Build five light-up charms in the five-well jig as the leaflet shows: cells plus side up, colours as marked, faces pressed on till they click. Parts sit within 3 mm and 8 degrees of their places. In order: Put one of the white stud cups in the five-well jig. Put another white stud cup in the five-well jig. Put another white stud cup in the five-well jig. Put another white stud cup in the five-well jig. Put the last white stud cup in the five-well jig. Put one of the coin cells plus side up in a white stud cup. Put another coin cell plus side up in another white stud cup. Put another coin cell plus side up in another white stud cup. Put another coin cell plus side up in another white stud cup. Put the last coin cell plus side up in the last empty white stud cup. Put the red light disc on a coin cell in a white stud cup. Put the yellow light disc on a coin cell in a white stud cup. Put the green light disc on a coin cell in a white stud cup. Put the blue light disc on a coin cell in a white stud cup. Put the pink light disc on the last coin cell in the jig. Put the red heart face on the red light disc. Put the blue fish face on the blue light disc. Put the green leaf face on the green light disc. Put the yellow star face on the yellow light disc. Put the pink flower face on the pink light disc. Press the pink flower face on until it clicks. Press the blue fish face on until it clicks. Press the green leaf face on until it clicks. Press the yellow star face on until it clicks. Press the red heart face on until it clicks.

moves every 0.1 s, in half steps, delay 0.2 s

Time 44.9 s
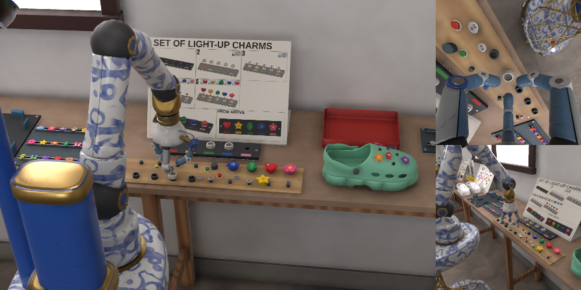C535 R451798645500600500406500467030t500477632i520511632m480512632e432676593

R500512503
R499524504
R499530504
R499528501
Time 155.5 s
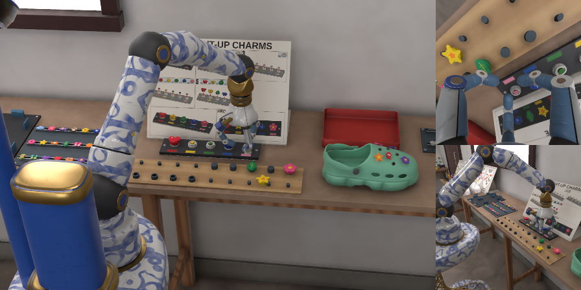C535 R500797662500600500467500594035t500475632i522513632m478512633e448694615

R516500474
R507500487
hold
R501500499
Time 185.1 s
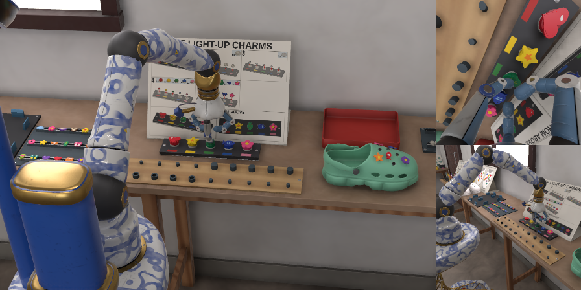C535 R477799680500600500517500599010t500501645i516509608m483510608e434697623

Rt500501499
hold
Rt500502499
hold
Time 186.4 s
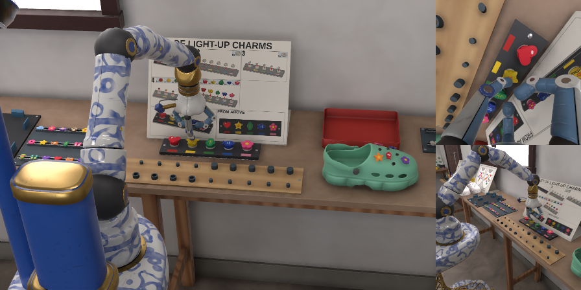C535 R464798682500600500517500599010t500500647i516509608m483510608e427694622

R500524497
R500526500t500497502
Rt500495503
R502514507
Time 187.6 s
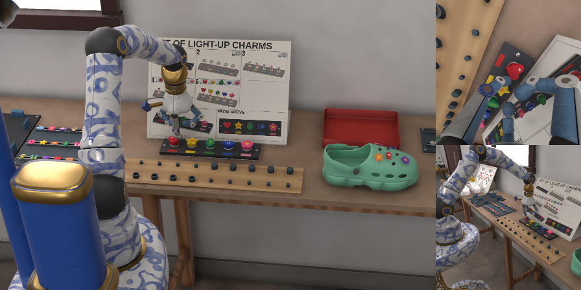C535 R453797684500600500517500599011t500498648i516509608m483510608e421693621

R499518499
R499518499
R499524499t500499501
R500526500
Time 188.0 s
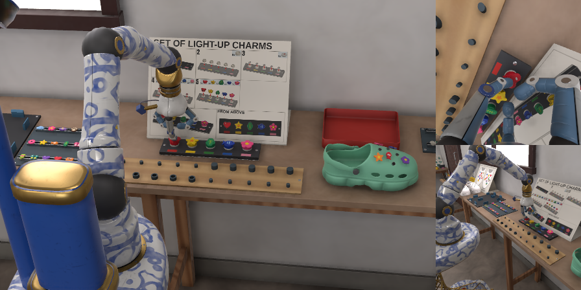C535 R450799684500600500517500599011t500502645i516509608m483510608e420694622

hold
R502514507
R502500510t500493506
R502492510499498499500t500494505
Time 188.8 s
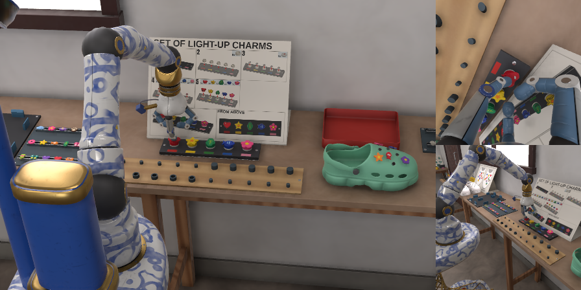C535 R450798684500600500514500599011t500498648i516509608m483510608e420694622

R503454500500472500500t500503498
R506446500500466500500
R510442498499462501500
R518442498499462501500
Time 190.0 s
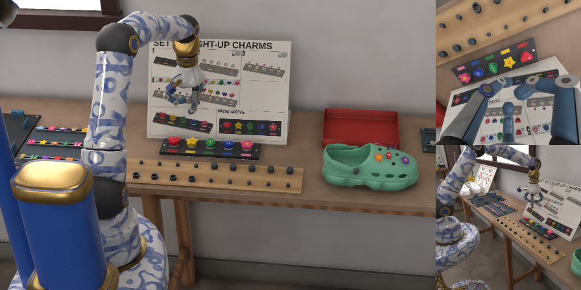C535 R465776683500600500447500585010t500500647i516509608m483510608e430687614

R506500500
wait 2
Rt500496502i501501504m499500504
Rt500476507i508505521m492505521
Rt500451508i529517537m471517537
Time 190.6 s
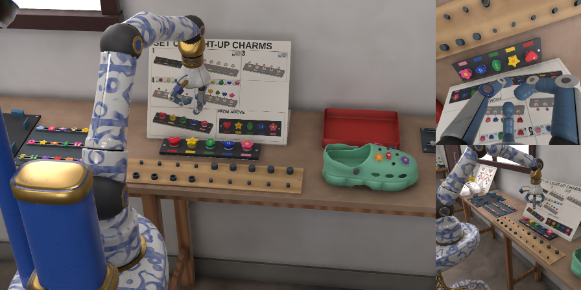C535 R467776683500600500442500582010t500500647i516509608m483510608e432688614

Rt500434500i543525533m457525533
Rt500444493i544526516m456525516
Rt500466492i528516502
Rt500486495i513507498m487507498
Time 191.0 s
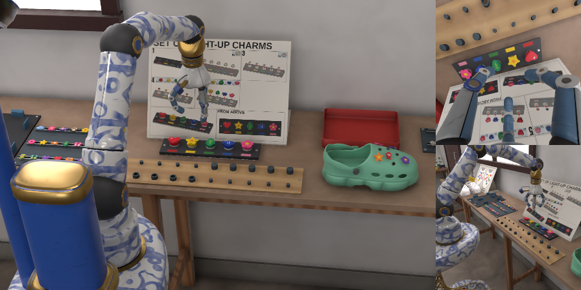C535 R467776683500600500442500582082t500452655i543524645m457525645e432688614

hold
hold
hold
hold
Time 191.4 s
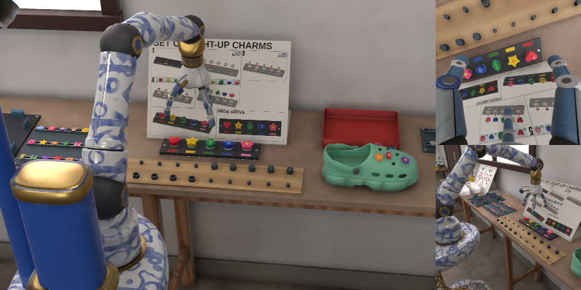C535 R467776683500600500442500582142t500418647i570540647m429541647e432688614

hold
hold
hold
hold
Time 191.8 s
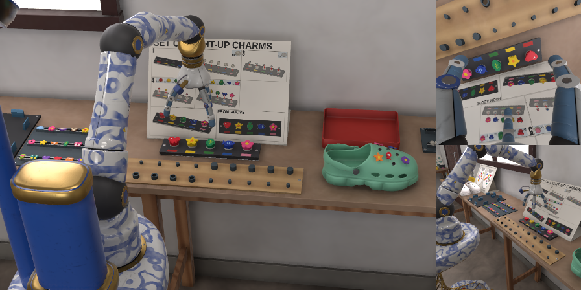C535 R467776683500600500442500582142t500418646i571541647m429541647e432688614

hold
hold
hold
hold
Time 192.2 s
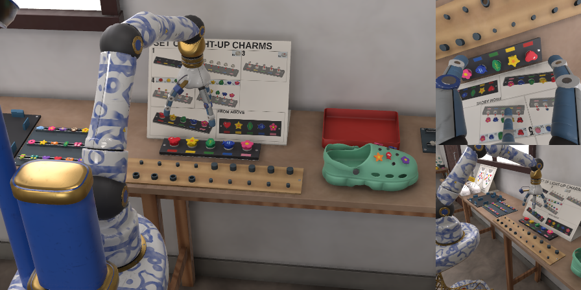C535 R467776683500600500442500582142t500418646i571541647m429541647e432688614

done
